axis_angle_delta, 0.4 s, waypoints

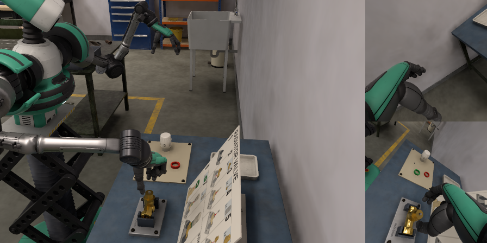R 482 -323 129, -1 0 -100, 21 98 0, 48, tips 15 15 124, 24 78 126, 7 79 125, -10 40 66, -22 39 60. L 420 423 299, 0 0 -100, -100 0 0, 96, tips 15 12 123, 21 -106 124, 4 -106 125, -13 -107 122, -28 -104 102. Base. Camera 666 -1027 726, -10 87 -48, 99 11 0

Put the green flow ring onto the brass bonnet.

right position: 0.0 1.9 1.9; rotation: 0.00 -0.01 1.00 16.1; gripper: 4.9; thumb: 0.0 0.0 0.0; index: 0.0 0.0 0.0; middle: 0.0 0.0 0.0; ring: 0.0 0.0 0.0; little: 0.0 0.0 0.0
left position: 0.0 0.0 0.0
base: 0.0 0.0 0.0
